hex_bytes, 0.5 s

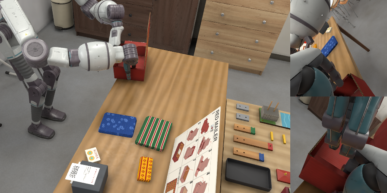R -11 1022 1330, 6 100 -1, 13 1 99, 7, tips 24 38 152, 30 60 154, 6 69 151. L -74 927 1368, 32 94 -4, 14 -1 99, 22, tips 22 -37 153, 30 -79 154, 6 -79 154. Base. Camera 1050, 5 66 75, 100 -8 0

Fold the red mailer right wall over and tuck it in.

8037FC8017F68037F4FFF7EE7F28017FD7F17F380080080080A6C481B800800800D03800800800800800800800800800800800800
